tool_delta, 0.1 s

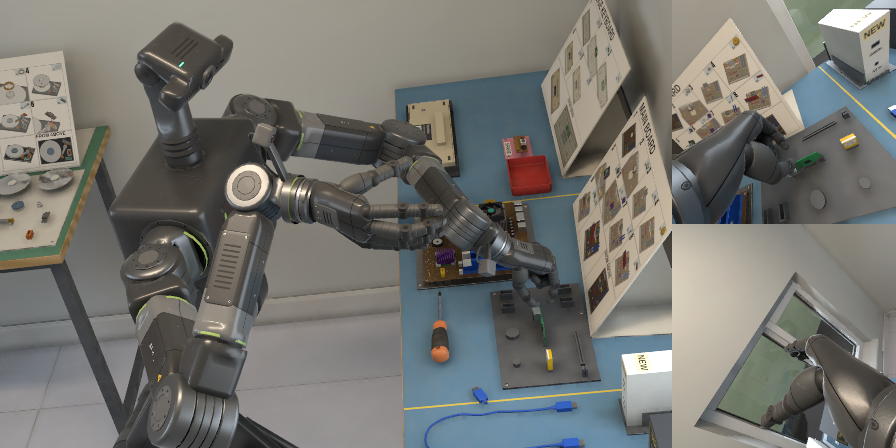R -20 784 1125, 97 -1 26, 26 5 -96, 96, tips 15 -12 123, 21 106 124, 4 106 125, -13 107 122, -28 104 102. L 168 1341 1517, 9 100 -1, -99 9 -5, 7, tips 15 -31 124, 16 -62 126, 6 -44 74, -10 -40 66, -22 -39 60. Base. Camera 1435, -10 59 80, 99 16 0

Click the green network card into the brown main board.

R500500500500500500500 L500500503500500499501t500500500i500500500m500500500r501500500l500500500 B500500500
